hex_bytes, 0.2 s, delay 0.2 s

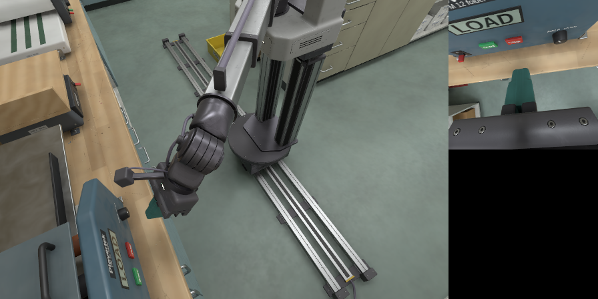R -159 480 173, -58 75 -31, -47 0 88, 0. Camera 1537, -3 83 56, 100 3 0

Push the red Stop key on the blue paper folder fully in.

7578048C47FF7F5800FFF
